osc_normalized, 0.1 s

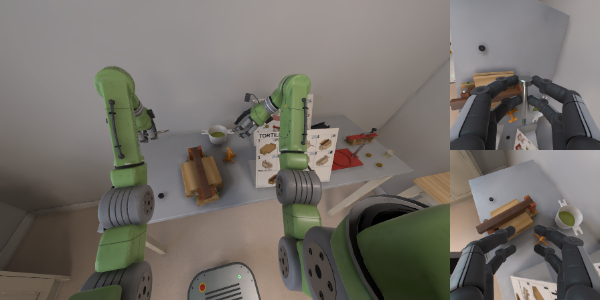R 590 -182 327, 27 58 -77, 90 -43 0, 29, tips 18 -23 146, 18 23 146, -18 23 146, -18 -24 147. L 626 185 333, 34 4 -94, 93 11 34, 18, tips 19 17 146, 18 -17 146, -18 -11 144, -18 11 144. Base. Camera 111 -11 739, 66 -15 -74, -22 -98 0

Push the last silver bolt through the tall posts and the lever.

[0.000, -0.005, -0.001, 0.000, 0.000, 0.000, 0.53, 0.000, 0.000, 0.000, 0.000, 0.000, 0.000, 0.000, 0.000, 0.000, 0.000, 0.000, 0.000, 0.000, -0.005, 0.001, 0.000, 0.000, 0.000, 0.95, 0.000, 0.000, 0.000, 0.000, 0.000, 0.000, 0.000, 0.000, 0.000, 0.000, 0.000, 0.000, 0.000, -0.002, 0.000]
